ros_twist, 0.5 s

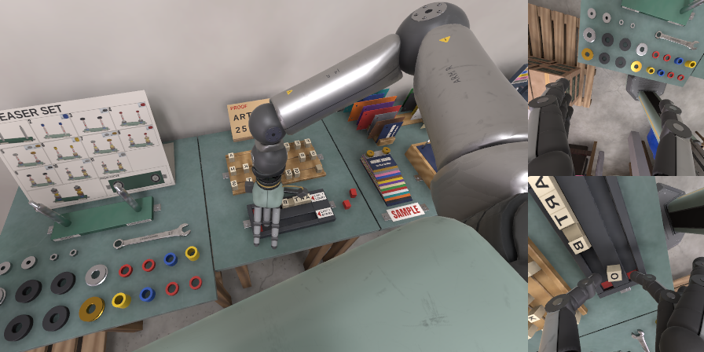R 391 -155 878, -7 3 -100, -88 46 8, 41, tips 0 -30 145, 23 102 129, 0 29 146, -23 97 134. L 347 444 1177, 0 0 -100, 0 -100 0, 126, tips 0 76 145, 23 -74 147, 0 -74 147, -23 -74 147. Base. Head -23 56. Camera 119 -27 1508, 51 -22 -83, -39 -92 0

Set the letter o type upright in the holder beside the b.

right_twist: {linear: {x: 0.000, y: 0.003, z: -0.012}, angular: {x: 0.00, y: 0.00, z: 0.00}}
right_gripper: {position: 0.032}
right_thumb: {thumb_x: 0.000, thumb_y: 0.007, thumb_z: 0.000}
right_index: {index_x: 0.000, index_y: 0.000, index_z: 0.000}
right_middle: {middle_x: 0.000, middle_y: -0.009, middle_z: 0.000}
right_ring: {ring_x: 0.000, ring_y: 0.002, ring_z: -0.004}
left_twist: {linear: {x: 0.000, y: 0.000, z: 0.000}, angular: {x: 0.00, y: 0.00, z: 0.00}}
left_gripper: {position: 0.126}
left_thumb: {thumb_x: 0.000, thumb_y: 0.000, thumb_z: 0.000}
left_index: {index_x: 0.000, index_y: 0.000, index_z: 0.000}
left_middle: {middle_x: 0.000, middle_y: 0.000, middle_z: 0.000}
left_ring: {ring_x: 0.000, ring_y: 0.000, ring_z: 0.000}
cmd_vel: {linear: {x: 0.000, y: 0.000}, angular: {z: 0.000}}
head: {pan: 0.00, tilt: 0.00}
